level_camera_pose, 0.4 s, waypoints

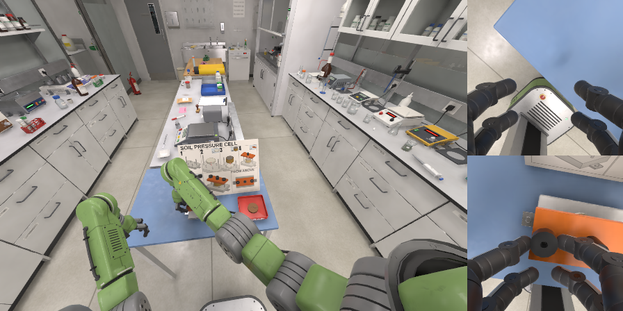R -208 671 374, 1 100 1, 95 -1 32, 22, tips 18 -20 147, 18 18 147, -18 14 146, -18 -15 146. L -409 690 235, 0 100 0, 62 0 79, 57, tips 18 36 146, 18 -37 146, -18 -36 146, -18 36 146. Base. Camera 765, 0 68 73, 100 0 0
R448668343501600501595499532022t500500500i500500500m500500500r500500500 L398673309500600500562500579057t500500500i500500500m500500500r500500500 B500500500

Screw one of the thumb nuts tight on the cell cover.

R448668343501600500595499531004t501543472i500445455m500451462r500549462 Li500499500r500501500
